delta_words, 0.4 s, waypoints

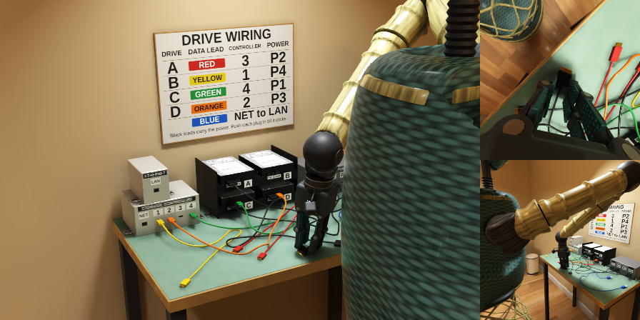R 143 593 1229, -11 99 13, -82 -17 54, 23. Base. Camera 619, -1 30 95, 100 3 0

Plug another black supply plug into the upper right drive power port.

R left 5 down 5 away 3 tipnear 5 tipright 8 close 2 B500500500
